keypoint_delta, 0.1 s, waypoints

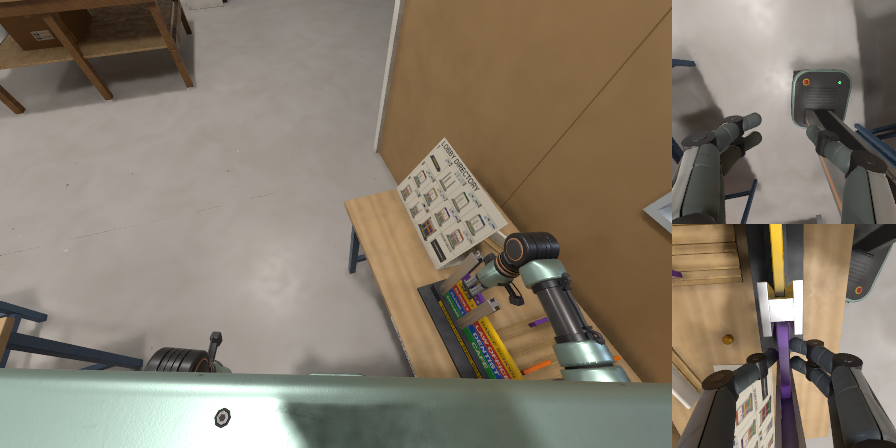R 388 717 257, -4 100 -1, -95 -5 -29, 11, tips 0 -15 146, 12 14 147, -12 13 147. L -251 701 35, -3 100 0, 100 3 -6, 49, tips 0 34 146, 12 -32 146, -12 -32 146. Base. Camera 942, 0 83 55, 100 0 0

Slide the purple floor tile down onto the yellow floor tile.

R488475496515500506487499497t500492499i500508499m500509499 L501500500504500500495499499t500499500i500500500m500500500 B500500500
